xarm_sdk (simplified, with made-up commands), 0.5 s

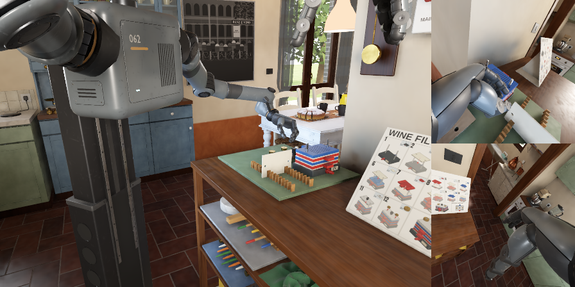R 554 -145 522, 0 0 -100, 100 0 0, 96, tips 17 -13 122, 29 106 123, 6 107 125, -18 107 121. L 347 614 156, 24 -77 -58, -95 -32 3, 14, tips 17 -32 123, 25 -62 125, 6 -62 125, -14 -62 121. Base. Camera 569 -581 499, -42 86 -30, 90 43 -3
right.set_servo_cartesian([554.1, -144.7, 521.5, -180.0, 0.0, 90.0])
right.set_gripper_position(850)
right.move_thumb(16.9, -12.7, 121.9)
right.move_index(29.1, 106.0, 123.5)
right.move_middle(5.6, 107.0, 124.6)
right.move_ring(-18.0, 106.8, 121.1)
left.set_servo_cartesian([346.7, 613.8, 155.9, 176.9, -54.1, -68.8])
left.set_gripper_position(120)
left.move_thumb(16.7, -31.8, 123.3)
left.move_index(24.8, -61.5, 124.6)
left.move_middle(5.6, -62.3, 125.0)
left.move_ring(-13.9, -61.8, 121.3)
base.move(0.0, 0.0, 0.0)

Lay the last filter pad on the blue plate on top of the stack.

right.set_servo_cartesian([553.9, -145.0, 521.5, -180.0, 0.0, 90.0])
left.set_servo_cartesian([337.2, 565.0, 151.9, 198.9, -30.6, -107.4])
left.set_gripper_position(122)
left.move_thumb(16.6, -32.0, 123.3)
left.move_index(24.8, -61.7, 125.1)
left.move_middle(5.6, -62.2, 125.0)
left.move_ring(-13.5, -62.4, 121.2)
